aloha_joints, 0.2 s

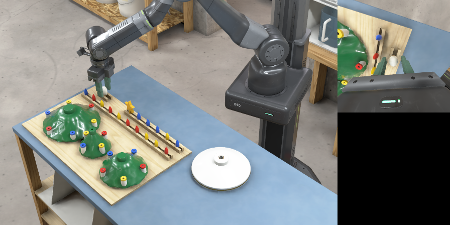R joints 49 54 62 0 64 -141, 415 -514 44, 0 0 -100, -100 -3 0, 41. Torso joints 479. Base. Camera 1756 582 1298, -67 -41 -63, -49 87 -4
[0.862, 0.941, 1.089, 0.003, 1.109, -2.460, 0.38, 0.479, 0.000, 0.000, 0.000]

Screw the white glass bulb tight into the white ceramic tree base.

[0.862, 0.942, 1.087, 0.003, 1.109, -2.460, 0.13, 0.479, 0.000, 0.000, 0.000]
